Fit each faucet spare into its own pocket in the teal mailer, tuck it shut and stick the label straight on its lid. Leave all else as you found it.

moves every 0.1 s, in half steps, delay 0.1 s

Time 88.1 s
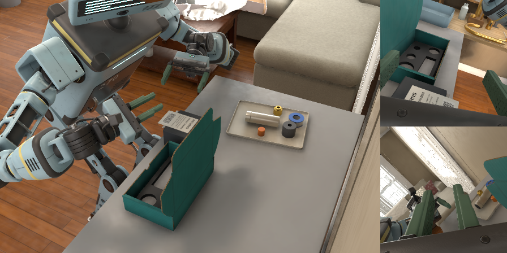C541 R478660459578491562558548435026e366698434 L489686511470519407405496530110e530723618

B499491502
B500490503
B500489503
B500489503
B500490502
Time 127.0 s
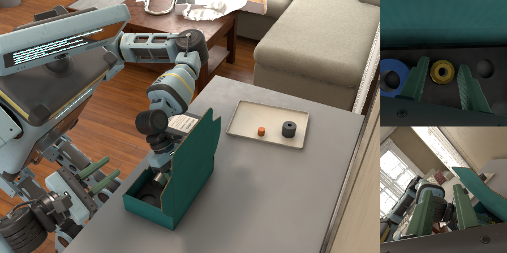C541 R458660401568491573567548443026e351698361 L493728446539586466434500425038e499665535

L502418505
L506420525500498500500
L514440558500494500500e501464558
L522464584500492500506e504472584
L525484596500490500500
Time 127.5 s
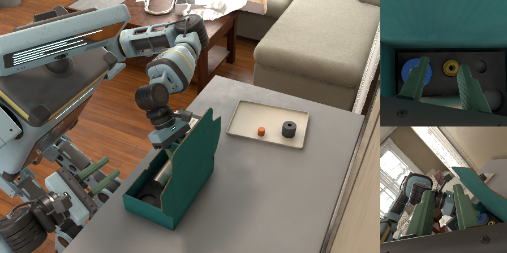C541 R458660401568491573567548443026e351698361 L496711457540586467437500422045e499655547

L525496599502490501500
L525500599501492503500
L525500599502492501500e490508599
L528500598502490501500e483506600
L537500593502490501500e478514596
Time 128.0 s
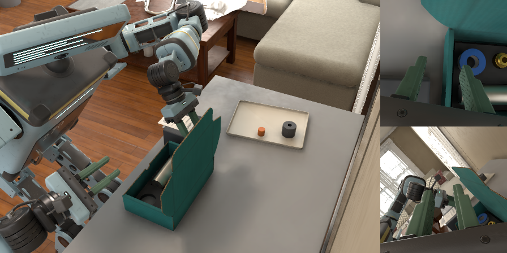C541 R458660401568491573567548443026e351698361 L503711484542586471444500417044e497657575

L550500589500490500500e473522592
L565504578500490500500e472520580
L575506565502492501500
L584506552502492501500
L592508540502492501500
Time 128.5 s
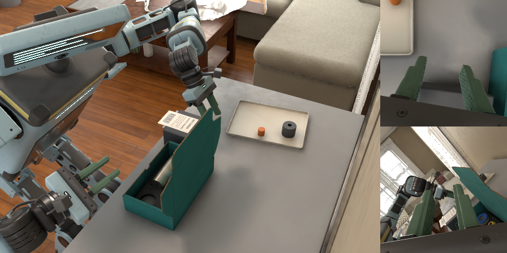C541 R458660401568491573567548443026e351698361 L521711503544586475451500413044e491663594

L597508529500494500500
L599508521500494500500e504506497
L596508518500494500500e509504486
L592508516500494500500e510500480
L579508516
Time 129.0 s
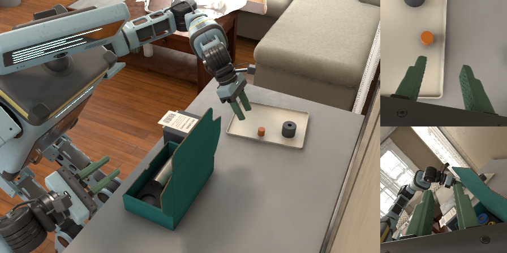C541 R458659401568491573567548443026e351697362 L545713509544587478455500410044e491665594

L559504511501496498500
L533498505
L513502502
hold
hold
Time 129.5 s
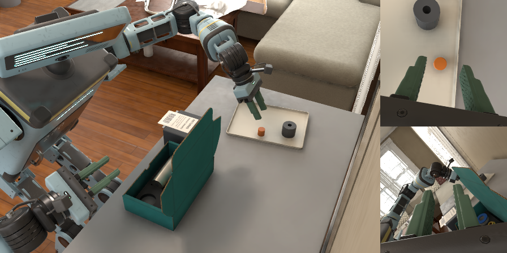C541 R458660401568491573567548443026e351698361 L556715511545587479458500409044e493666590

hold
L505522498
L511544496
L512562494
L512566494
L506558496
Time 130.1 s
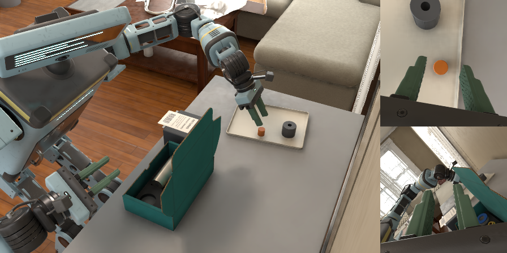C541 R458660401568491573567548443026e351698361 L558725510545587479458500409044e495670588

L503542499
L500522500
hold
hold
L500500500500500500475
hold
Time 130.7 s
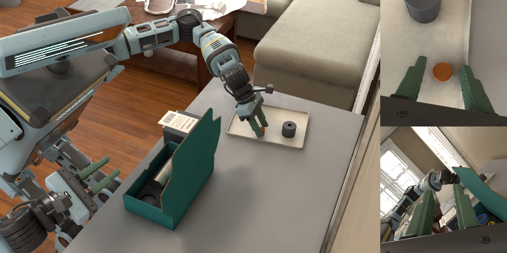C541 R458660401568491573567548443026e351698361 L558732510545587479458500409044e495673588

hold
hold
hold
hold
L500500500500500500495
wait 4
L500476500
L498448499e496474503
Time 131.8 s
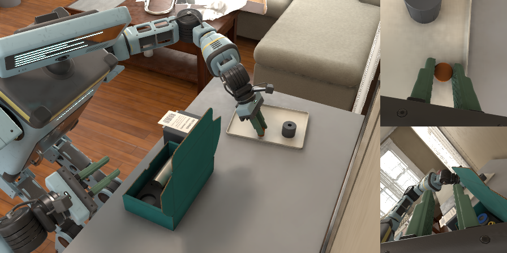C541 R458660401568491573567548443026e351698361 L558732510545587479458500409023e495672588

L488420497e491464505
L473412491e493466505
L443428484500502500500e489472513
L417450473e490476511
L402474468500502500500e493482505
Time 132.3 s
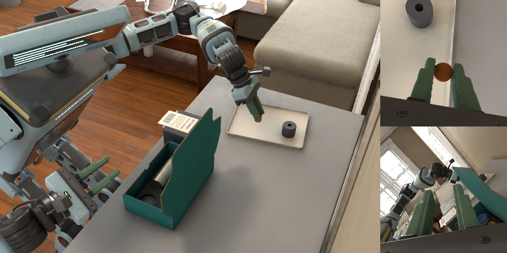C541 R458660401568491573567548443026e351698361 L549712507546586478457500410023e493664590

L399486465e497482496
L399492460501502503500
L401494452501504503500
L406498441500504500500
L413498431500504500500e518476440
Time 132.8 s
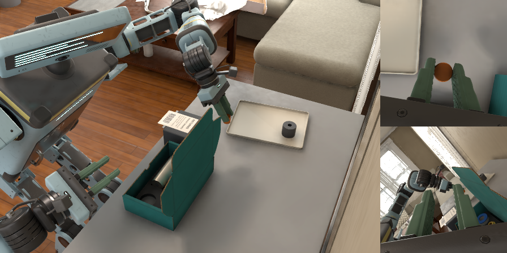C541 R458660401568491573567548443026e352699361 L522709496545587478455500411023e494659584

L422502422e519470420
L430502415500504500500
L434504411
L440504409499504502500
L442506408499504502500e499486391
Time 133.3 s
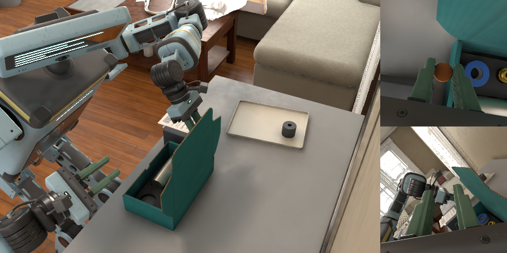C541 R458660401568491573567548443026e352698361 L502709474544587476452501412023e498654559

L442504408500504500500e492486392
L442504405498504499500e485488393
L441504407498504499500
L443504410498504499500
L447504417500504500500
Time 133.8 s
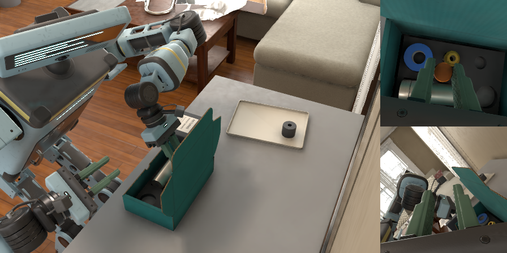C541 R458660401568491573567548443026e351698361 L488711452543587475450500414023e495651535

L459504433
L472502453
L486500478
L496500494
hold
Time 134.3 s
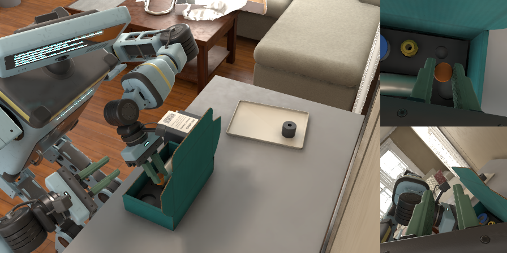C541 R458660401568491573567548443026e351698361 L478711436543587474448500414023e489653519

L502500501500502500500
hold
hold
L519508489
L537520478
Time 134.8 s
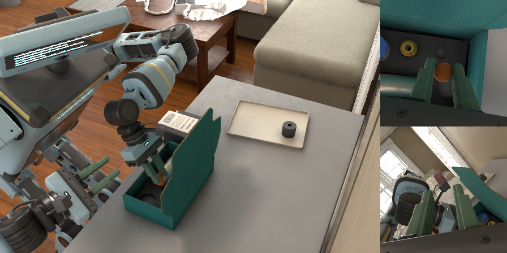C541 R458660401568491573567548443026e351698361 L478711436542587474447500415023e490654519

L538544476e502524487
L528560483
L516558490
L505546498
L500526500
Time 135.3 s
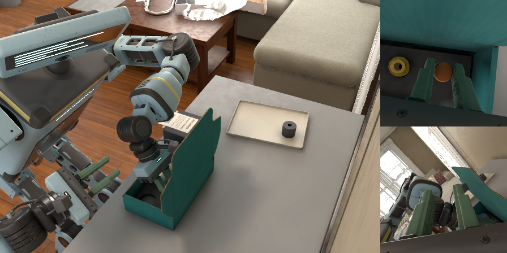C541 R458660401568491573567548443026e352698361 L486724432542587474448500415023e491661516

hold
hold
hold
L499504502
L498508504
L499514502
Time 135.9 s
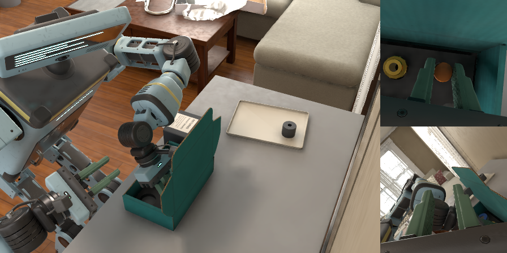C541 R458660401568491573567548443026e351698361 L486726432543587474447500415023e491662516

L500520500
L500524500
L500520500
L500512500
hold
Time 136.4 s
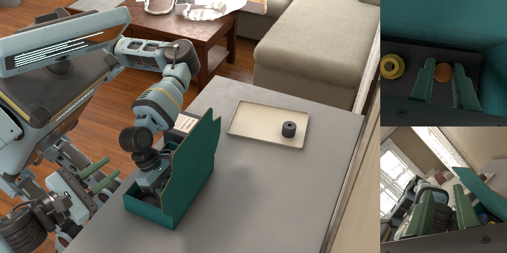C541 R458660401568491573567548443026e352698361 L486731432543587474447500415023e491665516

hold
hold
L499504502500500500510
L499504502500500500508
hold
hold
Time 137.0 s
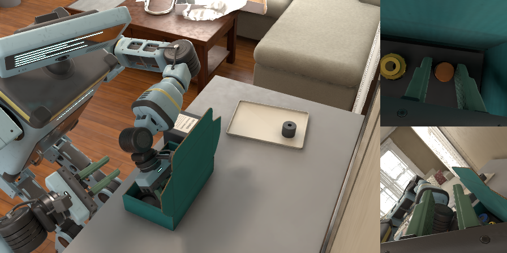C541 R458660401568491573567548443026e352698361 L486732432543586473447500415031e491665516

L500490500
L500468500
L501440503
L502416505e495450515
L510418525500498500500e500448531
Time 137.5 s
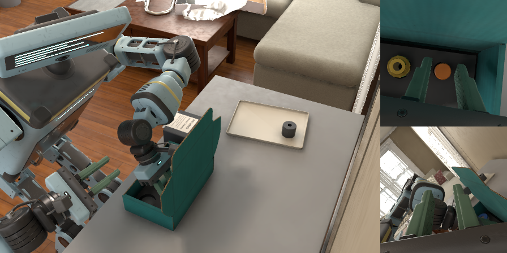C541 R458660401568491573567548443026e351698361 L486720433543587474447500415031e491659518

L521438557
L529466583500496500534
L534484594500496500500
L534496599500496500500
L534500599500496500500e517496599
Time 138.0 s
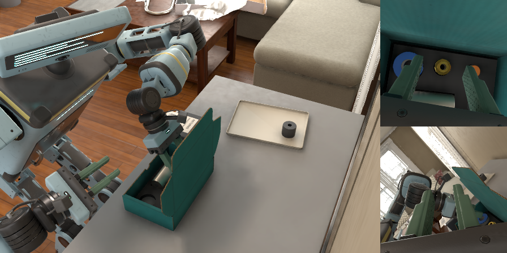C541 R458660401568491573567548443026e351698361 L494711454544586474450500413065e497653539

L534500599501494498500e509494600
L533498598e504502602
L534500599500496500500e500512606
L537498598500496500500e492514607
L541498593500496500500e484512601
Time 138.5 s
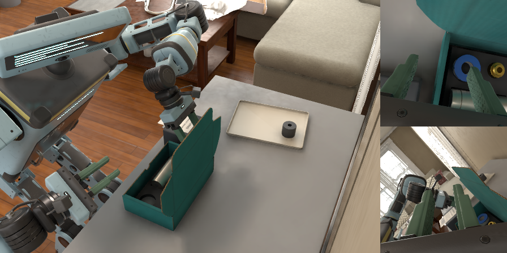C541 R458660401568491573567548443026e351698361 L503710480545586476453500412065e497655568

L549500591500494500500
L563502581
L574504571501496498500
L586502557501496498500
L593502543e487512531
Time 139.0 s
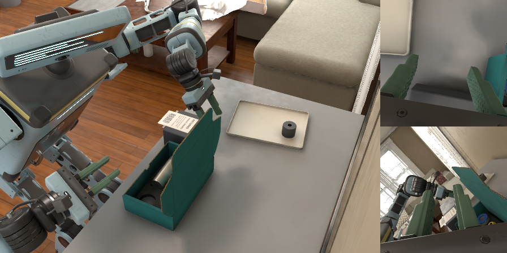C541 R458660401568491573567548443026e351698361 L521711501547585477457500410065e492661590

L597504529500496500500
L600504522
L603506517
L602504514501498498500
L602504514e512502475
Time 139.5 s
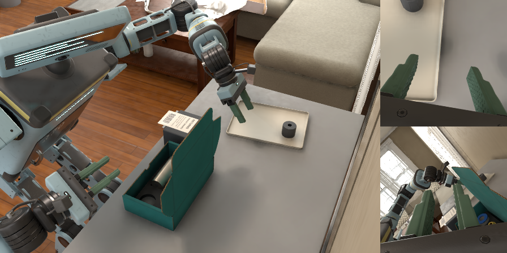C541 R458660401568491573567548443026e351698361 L549712507547585479459500409065e493664590

L602504514498498499500e516502468
L599502515498496499500e517508464
L593504514e518506458
L579504511501498498500
L561500507
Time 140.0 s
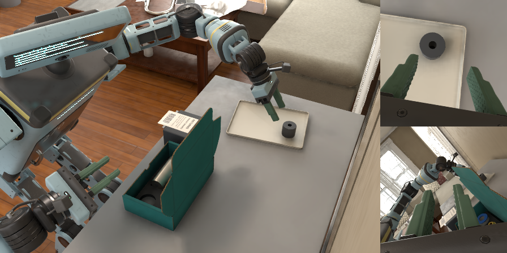C541 R458660401568491573567548443026e352699361 L574713511548585480461500408065e497665580

L536500504
L515500501
hold
hold
hold
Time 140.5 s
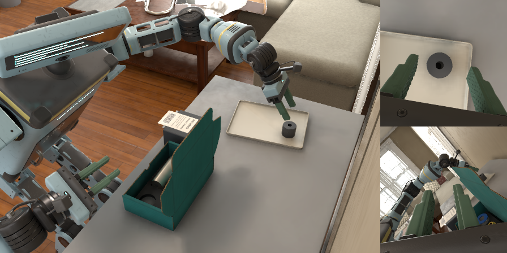C541 R458660401568491573567548443026e352699361 L579713511549585480461500408065e498666577

L505522498
L510546498
L511562496
L511566496
L508556497
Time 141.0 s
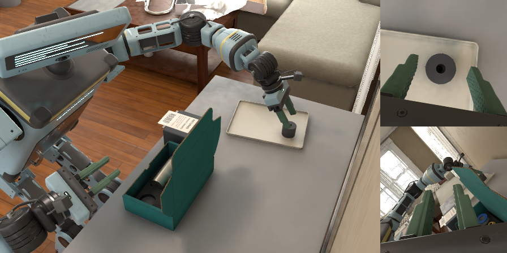C541 R458660401568491573567548443026e352699361 L581725510549585480461500408065e499671575

L504542500
L500520500
L498508499
hold
L500500500500500500472
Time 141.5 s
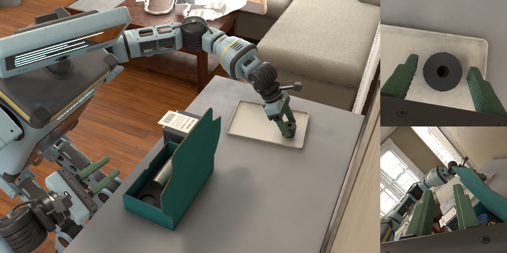C541 R458660401568491573567548443026e352699361 L582731510549585480461500408065e500674575

hold
hold
hold
hold
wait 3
R506504501505498507500 L500476500
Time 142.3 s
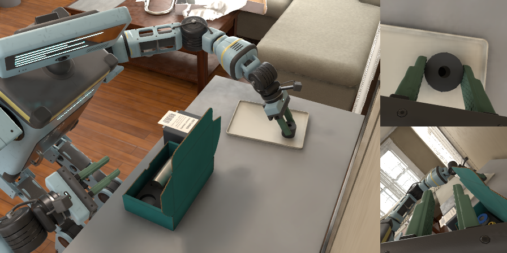C541 R458660401568491573567548443026e352699361 L582731510549585480461500408045e500674575

R513506502511496514500 L498448499
R517508502515496520500 L488420497498502499500
R521512503519494525500 L471410495500508500500e490458522
R522514504522494528500e514498498 L443424488500516500500e483462534
R522514504524494529500e523498498 L417452480500524500500e479476548
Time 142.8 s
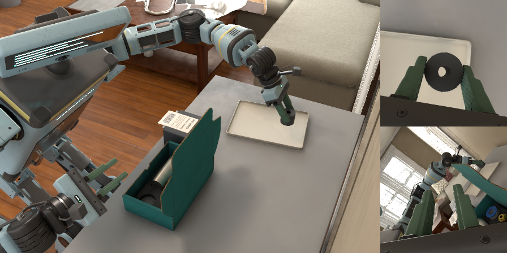C541 R463662402566493575558568455026e356698361 L575712509548585476455500410045e497666579

R522514504521494530500 L400480478500528500500e480490550
R521510503521494530500 L394488475500530500500e477494551
R516510503521494530500 L392494475499530502500
R513510504521494530500 L392492475499532502500
R513508506521494530500 L392494475500532500500
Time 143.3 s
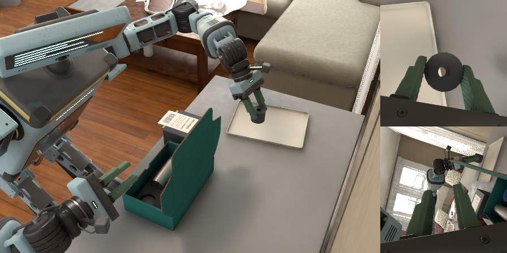C541 R468666403563496577537589474026e362697360 L547709503539585464433500426045e492664592

R511508505521496530500 L393494473500532500500
R506508505521496530500 L394496467499534502500
R505506504521496530500 L396496458499536502500e497492501
R506506505521496530500 L399498447500540500500e504486487
R506506505521496530500 L405498439500542500500
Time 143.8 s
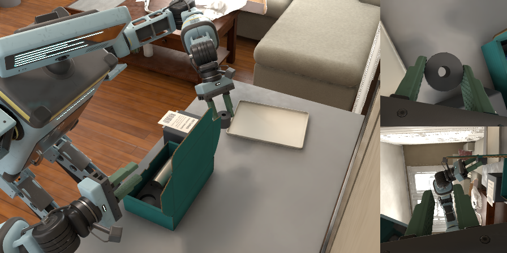C541 R471667405560498580510599494026e365695360 L519707493526585454413500451045e491663594

R506508505520496532500 L410502430499544502500
R505506504518496531500 L417504424499546502500
R505506504518496531500 L425504421500546500500e526494433
R505504504518496531500 L428504419500546500500e525492425
R502506505520496532500 L431504418500546500500e523496420
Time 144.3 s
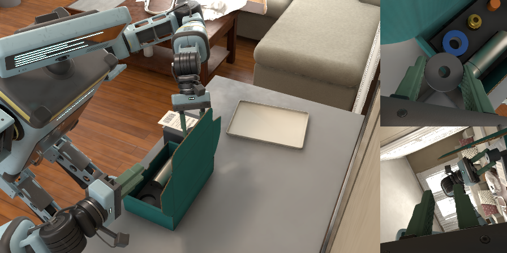C541 R472669406558501582483598510026e367694360 L499708475507585448401500487045e496662583

R502506505520496532500 L433504419500548500500e520500417
R503506504518496531500 L433504419499548502500e517506410
R503504504518498531500 L433502419497546501500e511508408
R502506505517498533500 L435504424498544499500e510514411
R500504504517498533500 L440502431498540499500e502514412
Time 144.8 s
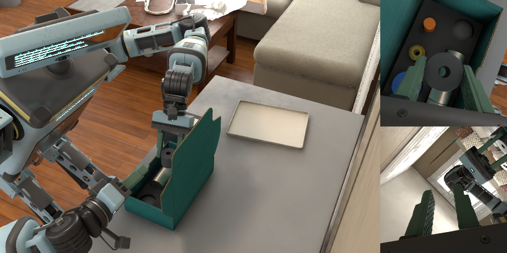C541 R473671407554503584452583527026e369691359 L478710451482585451406500535045e501664554

R502502505518498531500 L453502446500532500500e498508430
R500504504516498530500 L469502463500522500500
R501502503511498519500 L485500481
L495500496
L500498500499500502500
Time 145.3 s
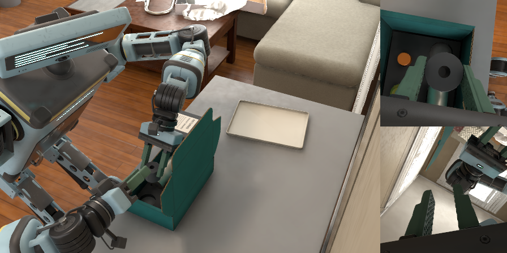C541 R473671408552504585436568535026e370690359 L471711442473585454414500551045e500665543

hold
L501498503500500500500
L498500499
L489506481
L478516463
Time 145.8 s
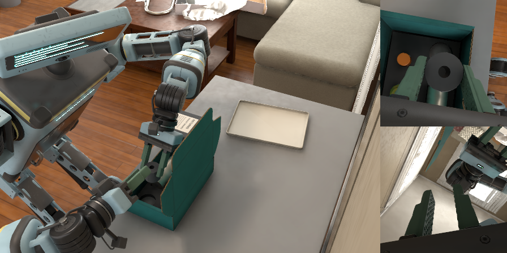C541 R473671408552504585436568535026e370690359 L470711440473585454414500551045e500666541

L475536459
L481554466
L489556481
L496544494
L499524502
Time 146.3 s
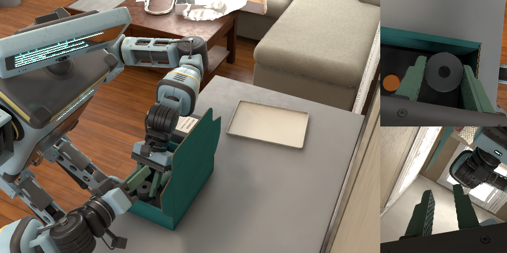C541 R473671408552504585436568535026e370690359 L465724433473585454414500551045e499672533

hold
L502500501
hold
hold
L501502503
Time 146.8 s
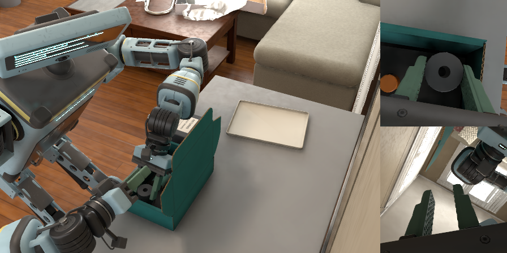C541 R473671408552504585436568535026e370690359 L466725433473585454414500551045e499672533

L503506504
L504512502
L502518501e500502500
L500520500
L500516500
